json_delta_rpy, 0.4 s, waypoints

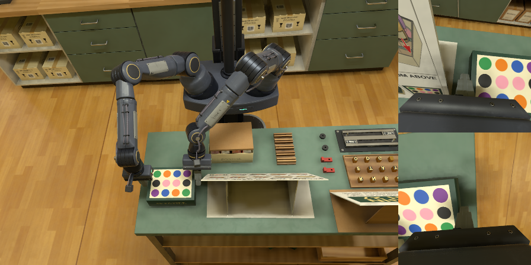R 575 -368 65, 0 3 -100, 0 -100 -3, 0. L 574 -144 68, 50 -3 -87, 0 -100 3, 0. Base. Camera 1120 -7 1255, -55 -10 -83, -2 99 -10

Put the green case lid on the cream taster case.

{"right": {"position": {"x": 0.4, "y": 9.6, "z": -8.6}}, "left": {"position": {"x": 0.3, "y": -9.5, "z": -8.0}, "rotation": {"roll": 0.0, "pitch": -0.1, "yaw": -0.1}}}
